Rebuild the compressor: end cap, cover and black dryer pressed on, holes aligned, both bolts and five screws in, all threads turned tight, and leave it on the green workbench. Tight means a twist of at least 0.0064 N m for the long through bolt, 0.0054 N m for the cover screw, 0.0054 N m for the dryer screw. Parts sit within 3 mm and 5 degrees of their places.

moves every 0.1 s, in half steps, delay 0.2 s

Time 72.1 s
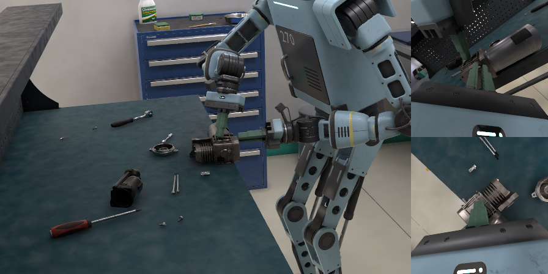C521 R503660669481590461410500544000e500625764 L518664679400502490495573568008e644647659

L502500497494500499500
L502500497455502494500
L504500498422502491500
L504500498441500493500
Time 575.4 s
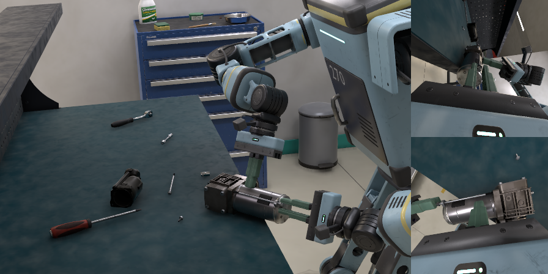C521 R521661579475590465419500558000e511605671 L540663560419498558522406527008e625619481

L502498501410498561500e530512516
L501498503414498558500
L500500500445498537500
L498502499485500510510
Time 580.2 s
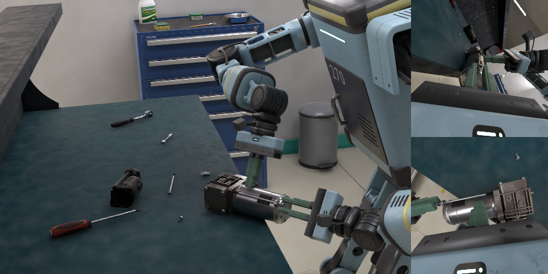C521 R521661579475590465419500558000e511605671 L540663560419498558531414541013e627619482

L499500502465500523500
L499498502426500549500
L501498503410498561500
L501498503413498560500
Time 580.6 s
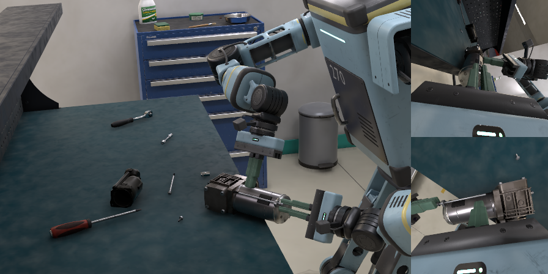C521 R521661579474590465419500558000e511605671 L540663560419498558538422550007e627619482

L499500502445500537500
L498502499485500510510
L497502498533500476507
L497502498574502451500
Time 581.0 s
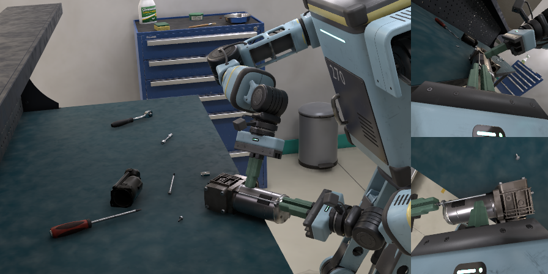C521 R521661579474590465419500558000e511605671 L540662561419498558555462575007e630620483

L497504498590502439500
L498506496587502440500
L498504496556500461500
L497500498515500490486
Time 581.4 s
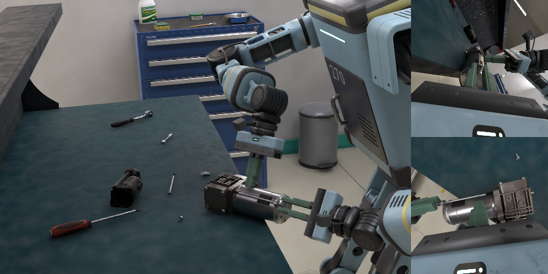C521 R521661579475590465419500558000e511605671 L540663560419498558527410534014e625619481

L500498500465500523500
L500498500426498549500e524510510
L501498503410498561500
L501498503414498558500
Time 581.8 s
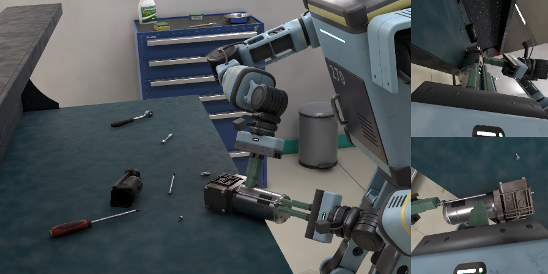C521 R521661579475590465419500558000e511605671 L540663560419498558533416544006e625619481

L500500500445500537500
L500502500485500510510
L499504497533500476507
L498504496574502451500
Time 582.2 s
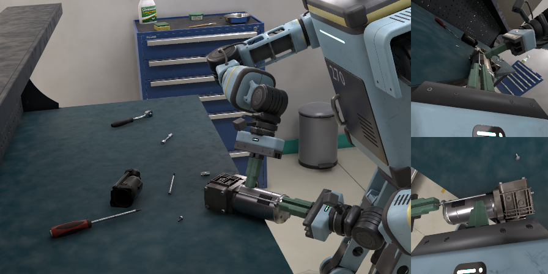C521 R521661579475590465419500558000e511606671 L540662561419498558555462575008e630621483

L496504495590502439500
L495504497586502442500
L497502498556500461500
L498500499516500489486
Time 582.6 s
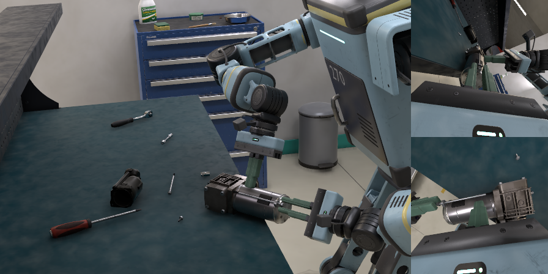C521 R521661579475590465419500558000e511605671 L540663560419498558527410534013e625619481

L500500500465500523500
L502498501425498551500
L502498501410498561500
L502500501414500558500e527510514
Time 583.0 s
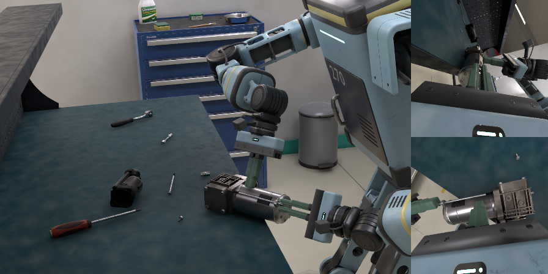C521 R521661579475590465419500558000e511605671 L540663560419498558533416544006e625619481

L502500501446500535500
L500502500481500512500
hold
hold
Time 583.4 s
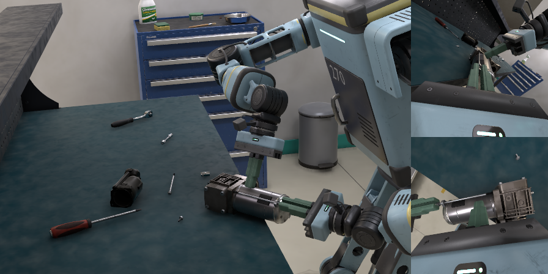C521 R521661579475590465419500558000e511605671 L540663561419498558555463575006e630621484

L498502496540500472510
L499502495578502447507
L496502495590502439500
L496504495583502443500
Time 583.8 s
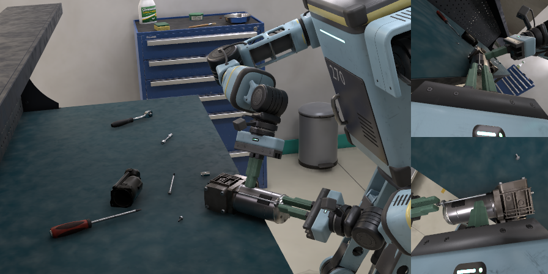C521 R521661579475590465419500558000e511605671 L540663560419498558544433560014e628620482

L498504499555502463500
L498502499515500490486
L500498500465500523500
L500496500426498549500
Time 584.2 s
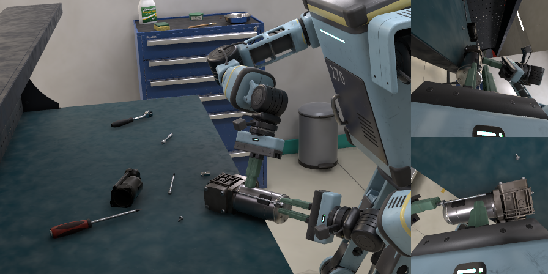C521 R521661579475590465419500558000e511605671 L540663560419498558522406527007e625619481

L500496500410498561500
L502498501414498558500
L500498500445500537500
L498500499485500510510
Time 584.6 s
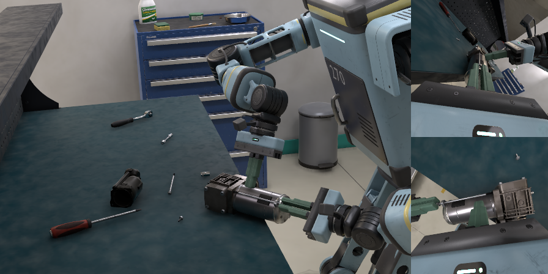C521 R521661579475590465419500558000e511605671 L540663561419499558552453572006e629620483

L498502496534500478507
L498504496574500451500
L498506496591502438500
L498504496587502440500
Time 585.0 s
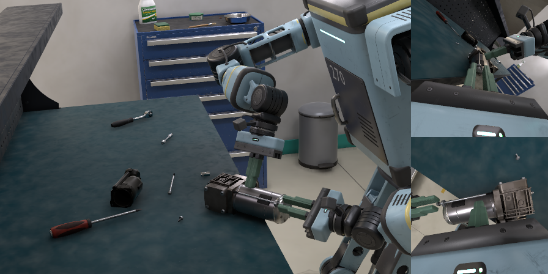C521 R521661579475590465419500558000e511605671 L540663560419499558545434561013e627619482

L497504498555500463500
L498502499515500490486
L500500500466500522500
L500498500426500549500e523508509
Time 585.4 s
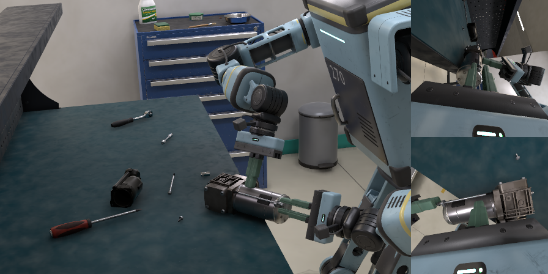C521 R521661579475590465419500558000e511605671 L540663560419498558522406528007e624618481

L502498501409498562500
L502498501413498560500
L500500500445500537500
L500502500485500510510
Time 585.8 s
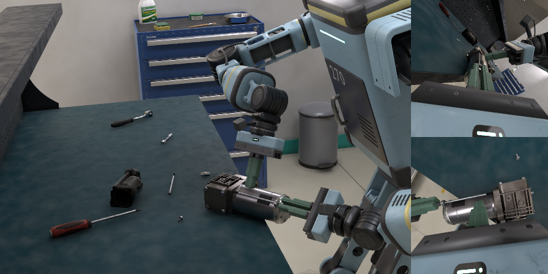C521 R521661579475590465419500558000e511605671 L540663561419499558552454572006e629620483

L498502496535500477507
L498504496575502449500
L496504495591502438500
L498504496587502440500
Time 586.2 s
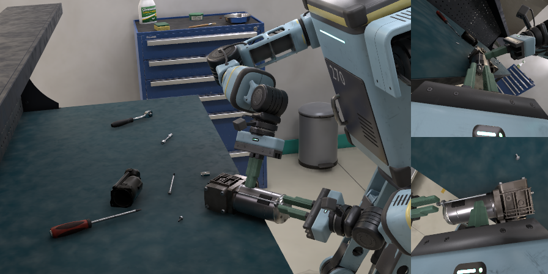C521 R521661579475590465419500558000e511605671 L540663560419498559545434560013e627620482

L498502499555500463500
L498502499515500490486
L500500500465500523500
L499498502426498549500
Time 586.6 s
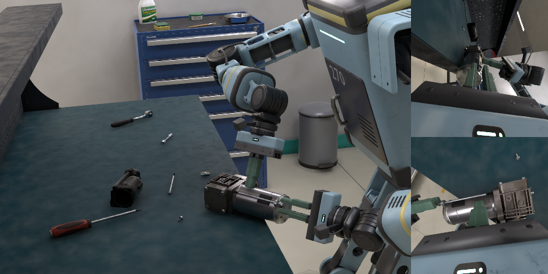C521 R521661579475590465419500558000e511605671 L540663560419498558521406527008e625618481

L501498503410498561500
L501498503414500558500
L500500500445500537500
L498500499485500510510
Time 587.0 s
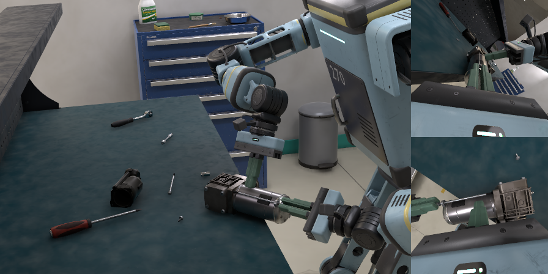C521 R521661579475590465419500558000e511605671 L540663561419499558552453571006e629620482

L497502498534500478507
L498504496574502451500
L498504496591502438500
L496504495587502440500
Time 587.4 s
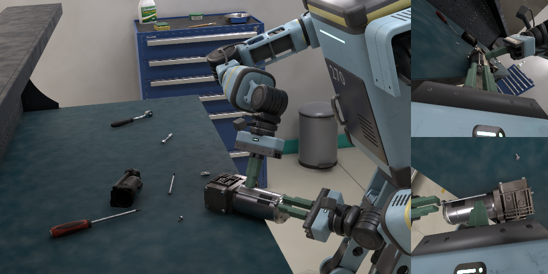C521 R521661579475590465419500558000e511605671 L540663560419498559545434560013e627619482

L497504498555500463500
L498502499513500489486
L500498500466500522500
L500498500426500549500
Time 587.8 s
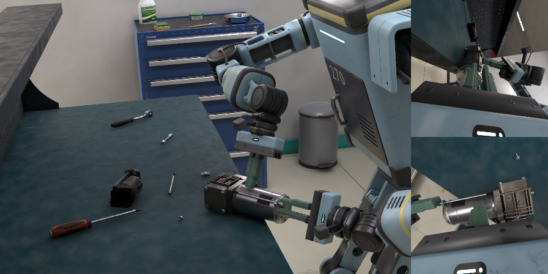C521 R521661579475590465419500558000e511605671 L540663560419498558522406528007e624618481

L502498501409498562500e527512514
L502498501414498558500
L500500500446500535500
hold
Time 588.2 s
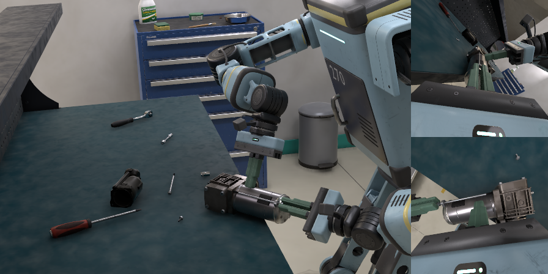C521 R521661579475590465419500558000e511605671 L540663561419499558550446568006e627620482

hold
L499502497500500500500
hold
L499502497507500497510
L497502498539500474507
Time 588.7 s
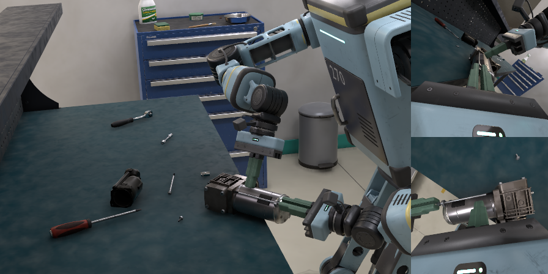C521 R521661579475590465419500558000e511605671 L540663561419499559555463575006e629620483

L495502497574502451500
L495504497589502441500
L498504496583502443500
L498502499553502462500
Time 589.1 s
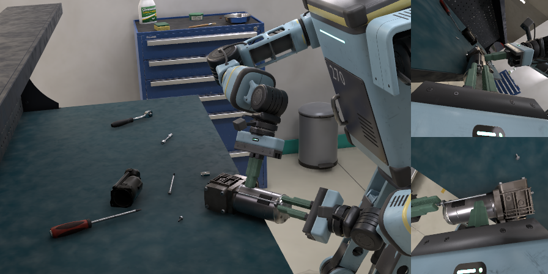C521 R521661579475590465419500558000e511605671 L539663560419498558536420547013e625619481

L498500499515500490486
L500500500465498523500
L502498501426498549500
L501498503410498561500
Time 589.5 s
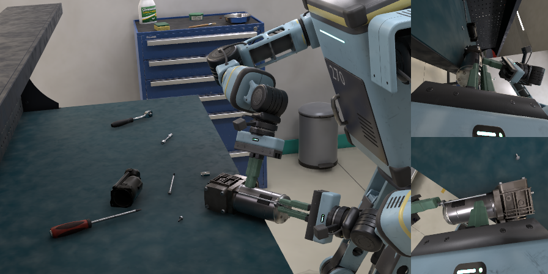C521 R521661579475590465419500558000e511605671 L539663560419498558529412537006e625619481

L501498503413500560500e527512514
L502500501445500537500
L500502500487500511510
L499502497535500477507
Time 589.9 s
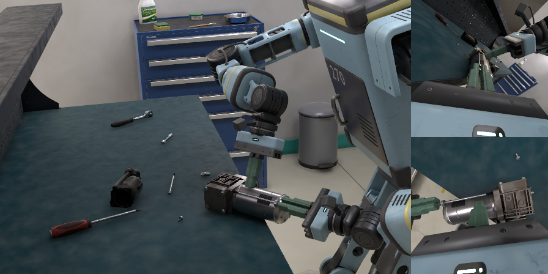C521 R521661579475590465419500558000e511605671 L540662561419498559554460574006e629620483

L498504496575502449500
L495504497590502439500
L496504495586502442500
L498502496556502461500
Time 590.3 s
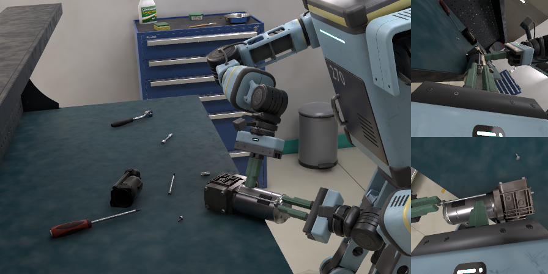C521 R521661579475590465419500558000e511605671 L540663561419498558537420548013e626619482

L498502499516500489486
L499500502465500523500
L501498503425498551500
L501498503410498561500
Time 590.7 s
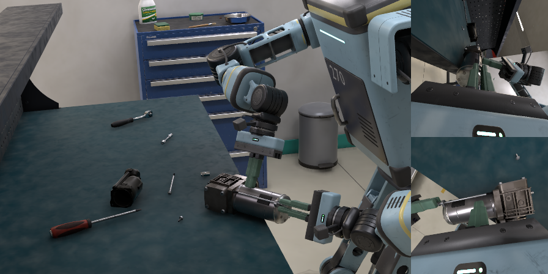C521 R521661579475590465419500558000e511605671 L539663560419498559529412537006e625619481

L501498503414498558500
L501500503445500537500
L500502500485500510510
L498502499533500476507
